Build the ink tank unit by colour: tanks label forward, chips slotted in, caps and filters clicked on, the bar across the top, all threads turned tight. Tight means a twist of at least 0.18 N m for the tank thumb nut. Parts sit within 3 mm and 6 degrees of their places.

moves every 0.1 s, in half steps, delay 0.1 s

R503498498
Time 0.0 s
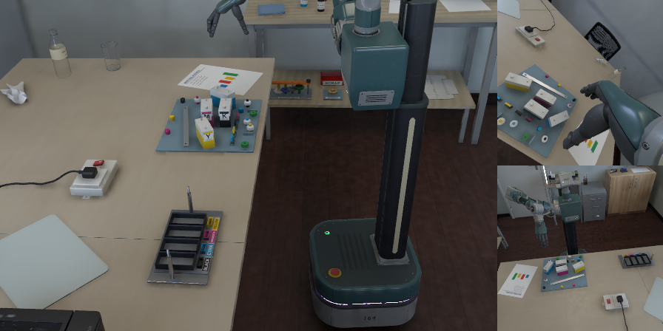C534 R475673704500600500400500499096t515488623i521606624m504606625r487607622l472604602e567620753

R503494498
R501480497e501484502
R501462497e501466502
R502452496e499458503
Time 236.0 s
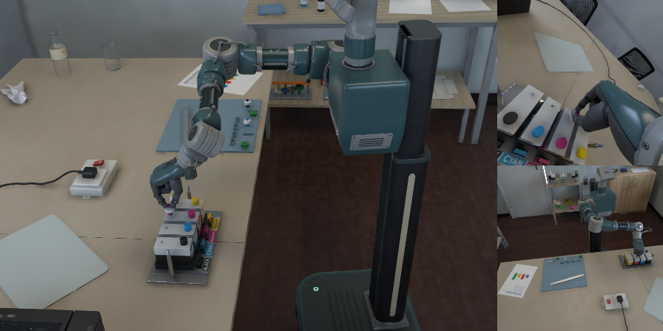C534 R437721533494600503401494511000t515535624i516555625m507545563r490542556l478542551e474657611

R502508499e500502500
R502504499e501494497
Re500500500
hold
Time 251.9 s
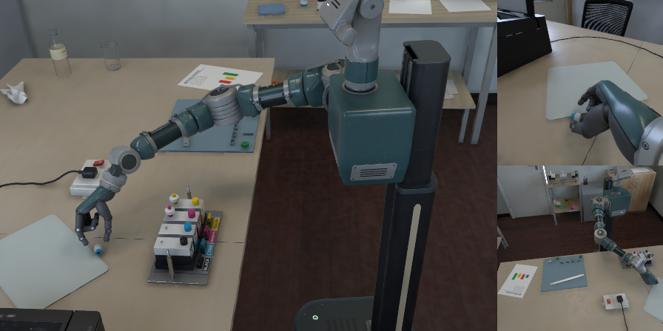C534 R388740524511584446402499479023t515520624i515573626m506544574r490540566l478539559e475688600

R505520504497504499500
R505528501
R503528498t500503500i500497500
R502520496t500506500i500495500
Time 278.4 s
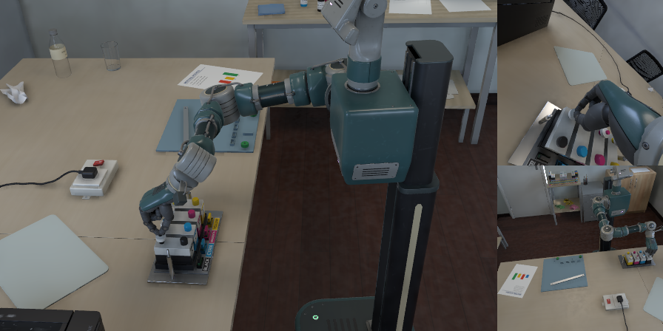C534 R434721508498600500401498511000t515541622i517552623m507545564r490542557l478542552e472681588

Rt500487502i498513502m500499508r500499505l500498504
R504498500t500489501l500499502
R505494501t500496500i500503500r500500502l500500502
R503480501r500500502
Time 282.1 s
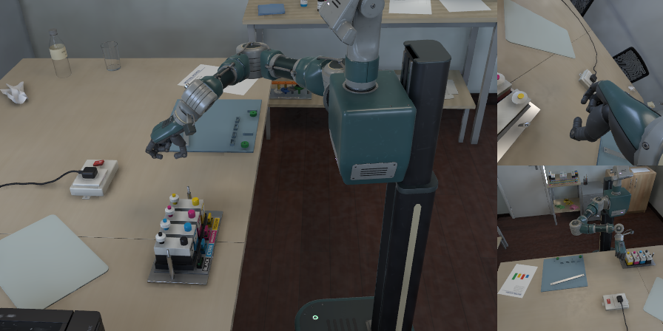C534 R434713578500599514400500502017t517524607i517569608m507543574r490540566l479539560e496673642

R499500627509496500500t500498500e584482563
R499498627509496500500t500501499i500496499m500500499r500500499l500501499e585484555
R499498627509496500500i500500499m500500501r500501500l500501500e581490546
R497500628509496500500t500503499i500498499m499500500e577490539
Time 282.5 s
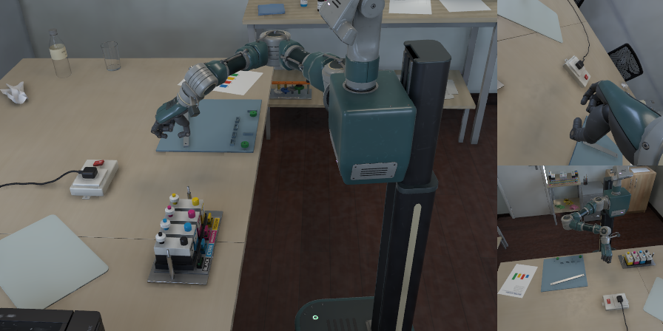C534 R433713609500598521400500498016t517524606i517567607m507543573r490540566l478539559e518669658

R497502628507496500500t501501500i500502500m500500501e573488532
R499506627507496500500i500501501
R499510627510496501500r500499500
R499516627510496501500
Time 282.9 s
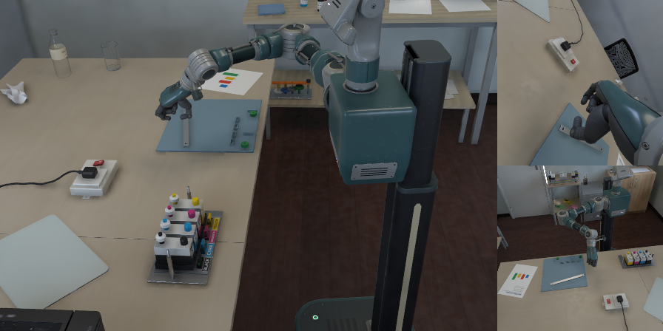C534 R433714634500597525400501495016t517525606i517568608m507543574r490541566l478540560e529668662

R498522626507496500500
R499532623507496500500
R500544617510496501500
R500556606
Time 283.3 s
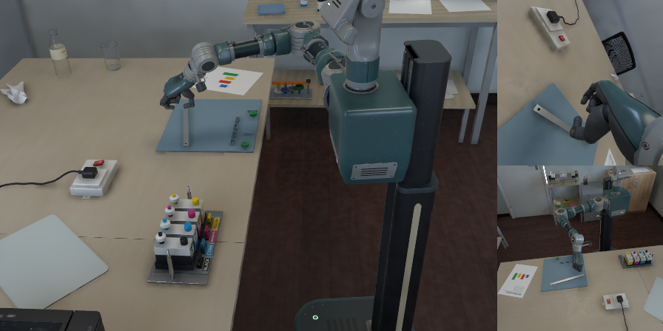C534 R433722664499595531400502492016t518525606i517568608m507543574r490540566l478540560e538667665

R500568590505498501500
R500582564505498501500
R502586540504498500500
R501572518
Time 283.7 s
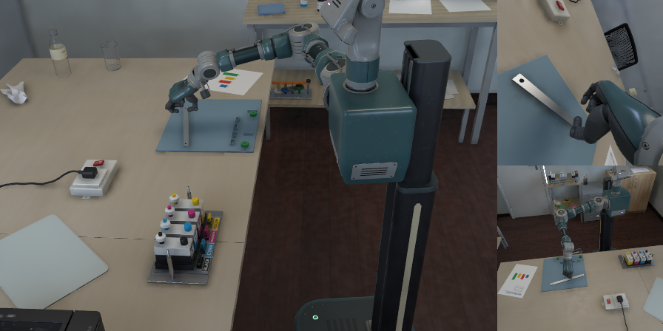C534 R432738679498594534400502490016t518525606i517568608m507543574r490540566l478540560e537670665

R503550505
R502526499501500502500
hold
hold
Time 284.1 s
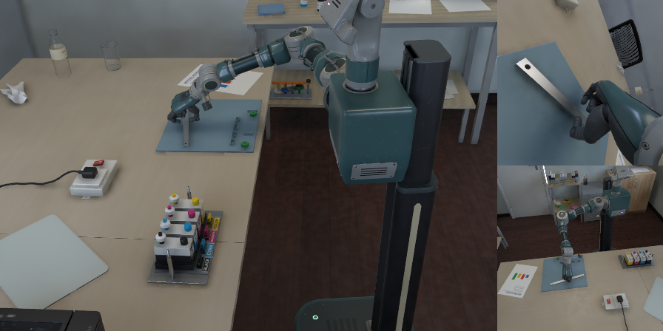C534 R432746680498594535401502490016t518525606i517568608m507543574r490540566l478540560e535672664

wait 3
R502496496
hold
R501496497
hold
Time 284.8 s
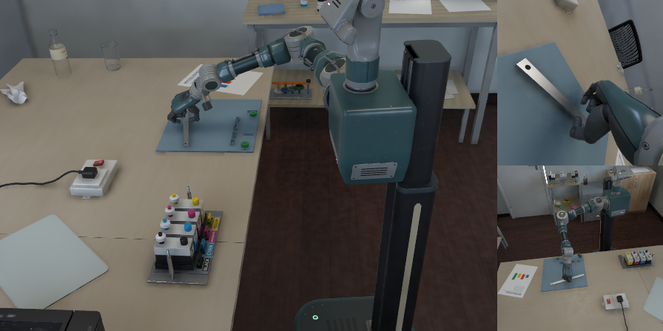C534 R432745680498594535400502490016t518525606i517568608m507543574r490540566l478540560e536672664

hold
R503506498503500501500
R505512497503502501500
R505516497
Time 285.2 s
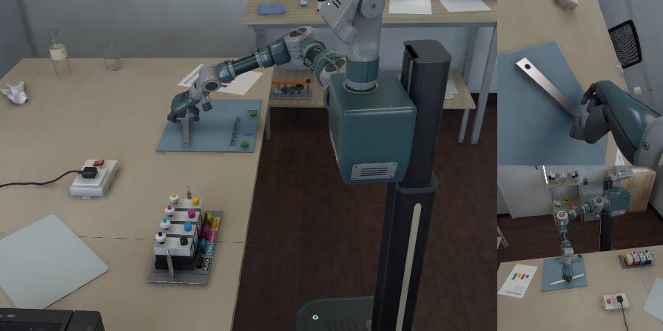C534 R432747680498593536400501491016t518525606i517568608m507543574r490540566l478540560e535672664

R503516498e492500498
R503512498
R501504497t500502500i500497500
Rt500505500i500495500
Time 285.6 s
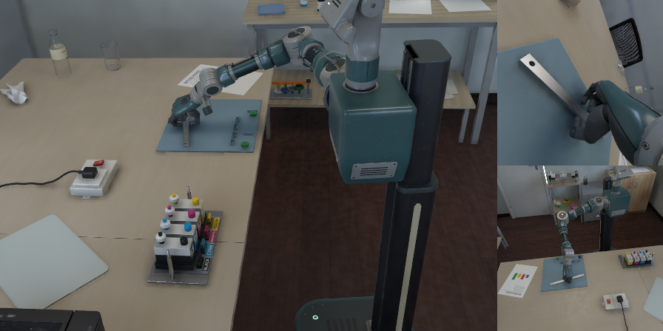C534 R433749680498593536400501491016t518525606i517568608m507543574r490540566l478540560e534672664

Ri501495500
Ri501495500
Rt500502500i501495500
Rt500502500i500495500
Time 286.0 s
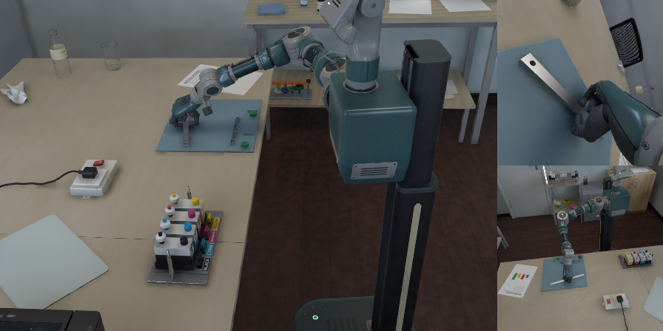C534 R433749680498593536400501491007t518530606i518561608m507543574r490540566l478540560e534672664

Rt500503500i499500500
Rt500500499i500498499
Rt500503498i501495497m500500498r500501498l501500498
Rt501506497i502491496m500500497r500500497
Rt501507497i502492496m500500497r500500497l501500497
R502482496t501508497i502490495m500500497r500500497
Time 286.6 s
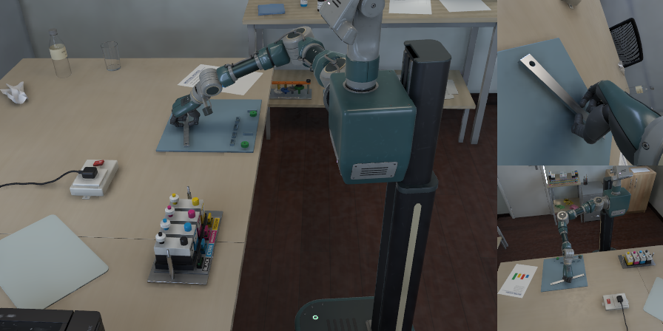C534 R433749680498593536400501491005t518531606i518560608m507543573r490540564l479540558e534672664

R503458494501498502500m500500497r500500497l500500498
R503428485501492502500t500508496m500500497r500500497l500500498
R505410469500484500500m500500497r500500497l500500498
R508408445500472500500t500507496i501491496m500500497r500500497l500501498
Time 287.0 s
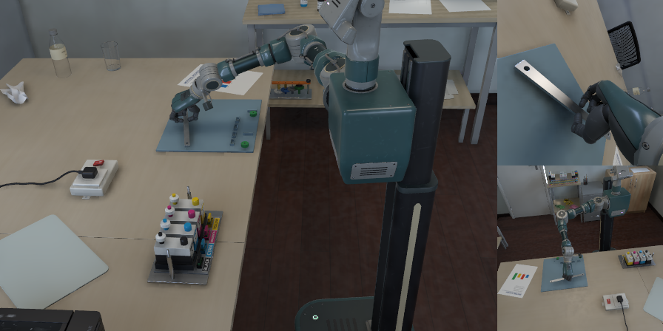C534 R433742679497593536401501489005t518531607i519560608m507544569r490540561l479540555e537670665

R509414423500460500500i501492496m500500497l500501498
R512430408500450500500m500500497r500501498l500501498
R512448401500446500500t500508495i501491495l500501498
R511460399500446500500m500501498
